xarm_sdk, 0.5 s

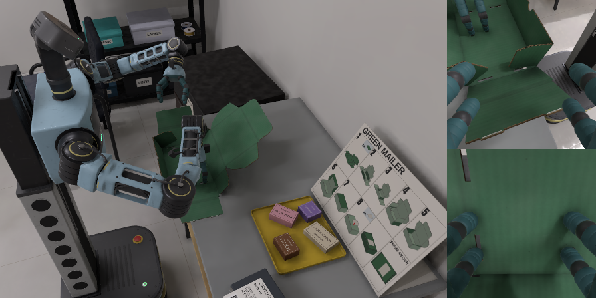R 416 -68 796, 0 1 -100, 0 100 1, 72, tips 19 -45 131, 19 43 131, -19 45 131, -19 -45 131. L 396 221 938, -30 -76 -58, -93 35 2, 79, tips 19 48 131, 19 -48 132, -19 -48 131, -19 48 132. Base. Camera 239 -1083 1815, 20 72 -66, 96 -28 -2
right.set_servo_cartesian([416.3, -68.2, 796.2, 179.6, -0.1, 180.0])
right.set_gripper_position(547)
right.move_thumb(18.7, -44.6, 131.5)
right.move_index(18.6, 43.5, 130.8)
right.move_middle(-18.6, 45.3, 130.7)
right.move_ring(-18.6, -45.1, 131.1)
left.set_servo_cartesian([396.0, 220.6, 937.9, 178.2, -54.3, -109.3])
left.set_gripper_position(605)
left.move_thumb(18.8, 48.1, 131.3)
left.move_index(18.6, -47.6, 131.6)
left.move_middle(-18.6, -48.1, 131.3)
left.move_ring(-18.6, 47.7, 131.5)
base.move(0.0, 0.0, 0.0)

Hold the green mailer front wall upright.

right.set_servo_cartesian([416.0, -69.0, 788.7, 180.1, 0.2, 180.2])
right.set_gripper_position(560)
right.move_thumb(18.5, -44.4, 131.7)
right.move_index(18.6, 44.7, 130.7)
right.move_ring(-18.6, -45.6, 131.1)
left.set_servo_cartesian([358.6, 100.2, 916.0, 171.8, -17.8, -100.4])
left.set_gripper_position(609)
left.move_thumb(18.7, 47.9, 131.3)
left.move_index(18.6, -48.3, 131.9)
left.move_middle(-18.6, -48.5, 131.3)
left.move_ring(-18.6, 48.0, 131.5)
base.move(0.1, 0.0, 0.0)
